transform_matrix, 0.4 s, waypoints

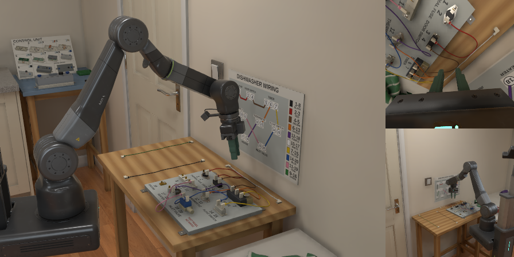R 647 47 121, 15 -9 -98, 51 86 -1, 26. Base. Camera 215 -1306 723, 19 92 -34, 98 -21 -1
matrix: -0.850 0.507 0.147 0.647 0.498 0.862 -0.092 0.047 -0.173 -0.005 -0.985 0.121; gripper: 0.026
base: 0.000 0.000 0.000

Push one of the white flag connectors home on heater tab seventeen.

matrix: -0.957 -0.008 0.290 0.655 -0.007 1.000 0.005 0.153 -0.290 0.003 -0.957 0.092
